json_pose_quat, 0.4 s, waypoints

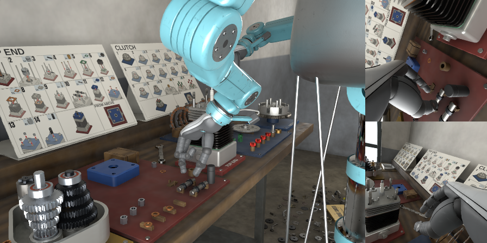R 515 -29 210, -32 39 -86, 52 84 19, 21, tips 15 29 125, 21 65 125, 4 65 125. L 302 263 43, -16 36 -92, -95 -30 5, 10, tips 15 -29 124, 15 -65 125, 6 -43 74. Base. Camera -312 704 340, 80 -55 -23, -57 -82 -1
{"right": {"position": [0.515, -0.029, 0.210], "rotation": [0.213, -0.240, -0.934, -0.154], "gripper": 0.021, "thumb": [0.015, 0.029, 0.125], "index": [0.021, 0.065, 0.125], "middle": [0.004, 0.065, 0.125]}, "left": {"position": [0.302, 0.263, 0.043], "rotation": [0.096, -0.786, 0.585, 0.175], "gripper": 0.010, "thumb": [0.015, -0.029, 0.124], "index": [0.015, -0.065, 0.125], "middle": [0.006, -0.043, 0.074]}, "base": [0.000, 0.000, 0.000]}

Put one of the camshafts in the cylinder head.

{"right": {"thumb": [0.016, 0.029, 0.124]}, "left": {"position": [0.302, 0.265, 0.016], "index": [0.015, -0.064, 0.125], "middle": [0.006, -0.044, 0.074]}}
